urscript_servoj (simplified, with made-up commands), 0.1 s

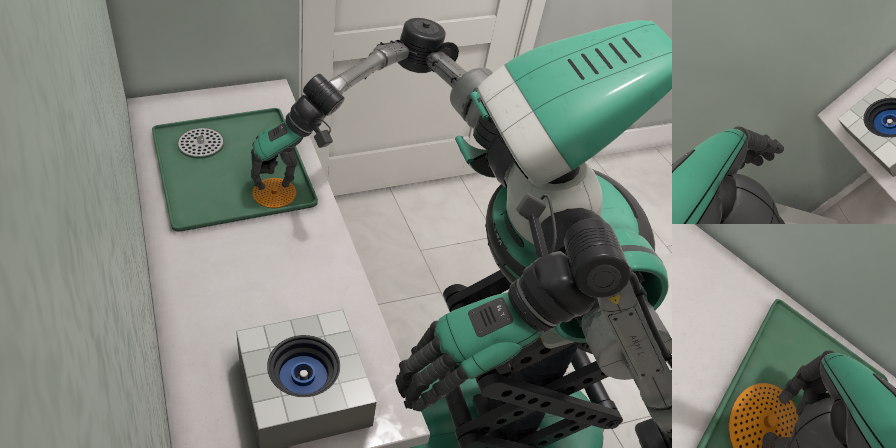R joints 111 78 -89 121 -110 69 -133, 525 -277 34, -1 1 -100, 100 0 -1, 20, tips 15 23 125, 15 71 126, 7 44 74, -10 40 66, -21 39 60. L joints 151 78 -79 99 96 -111 22, 400 397 325, 0 0 -100, -100 0 0, 96, tips 15 12 123, 21 -106 124, 4 -106 125, -13 -107 122, -28 -104 102. Torso joints 162. Base. Camera 648 807 1014, -16 -69 -71, -98 19 4
right: servoj([1.9370, 1.3550, -1.5613, 2.1184, -1.9243, 1.2125, -2.3133])
right: rq_move(202)
right: set_thumb([0.015, 0.023, 0.125])
right: set_index([0.015, 0.071, 0.126])
right: set_middle([0.007, 0.044, 0.074])
right: set_ring([-0.010, 0.040, 0.066])
right: set_little([-0.021, 0.039, 0.060])
left: servoj([2.6290, 1.3656, -1.3739, 1.7327, 1.6714, -1.9313, 0.3899])
left: rq_move(0)
left: set_thumb([0.015, 0.012, 0.123])
left: set_index([0.021, -0.106, 0.124])
left: set_middle([0.004, -0.106, 0.125])
left: set_ring([-0.013, -0.107, 0.122])
left: set_little([-0.028, -0.104, 0.102])
set_torso([0.162])
set_base([0.000, 0.000, 0.0000])

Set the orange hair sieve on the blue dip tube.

right: servoj([1.9265, 1.3570, -1.5666, 2.1214, -1.9372, 1.2007, -2.3074])
right: rq_move(219)
right: set_thumb([0.015, 0.028, 0.125])
right: set_index([0.015, 0.066, 0.126])
right: set_little([-0.022, 0.039, 0.060])
set_base([0.000, 0.000, 0.0001])
